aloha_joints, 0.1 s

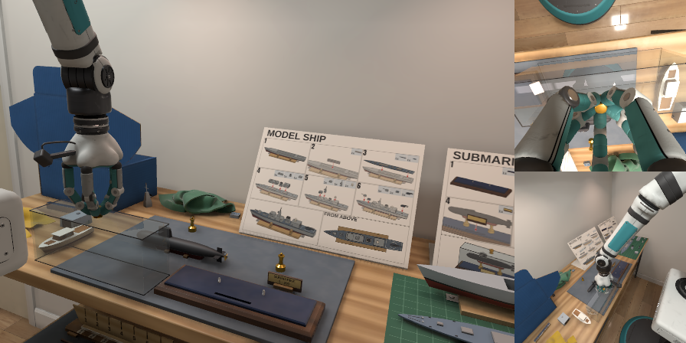R joints -19 20 129 0 30 -15, 445 131 143, 2 1 -100, 83 55 2, 11, tips 0 -13 145, 13 -4 146, 8 12 146, -8 11 146, -12 -4 146. Torso joints 757. Camera -43 -455 421, 87 43 -26, 45 -89 5
[-0.323, 0.354, 2.247, 0.007, 0.522, -0.268, 0.07, 0.000, -0.013, 0.145, 0.013, -0.004, 0.146, 0.008, 0.012, 0.146, -0.008, 0.011, 0.146, -0.012, -0.004, 0.146, 0.757]

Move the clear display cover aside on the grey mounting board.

[-0.323, 0.354, 2.246, 0.007, 0.522, -0.269, 0.09, 0.000, 0.004, 0.134, -0.012, 0.006, 0.126, -0.007, -0.010, 0.126, 0.008, -0.010, 0.126, 0.013, 0.005, 0.126, 0.757]
